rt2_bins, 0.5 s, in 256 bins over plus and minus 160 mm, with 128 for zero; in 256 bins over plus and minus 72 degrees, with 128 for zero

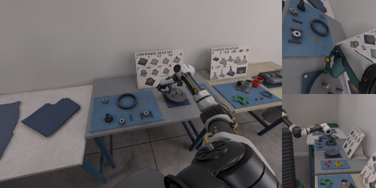R 479 -514 83, 1 2 -100, 81 58 2, 12, tips 17 28 107, 18 65 108, 6 44 65, -10 42 58, -22 42 52. Base. Head -33 43. Camera 66 -51 640, 61 -39 -69, -54 -84 0

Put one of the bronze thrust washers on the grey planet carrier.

0 106 82 124 128 128 133 255 128 128 128 128 128 128 128 128 128 128 128 128 128 128 128 128 128 128 128 128
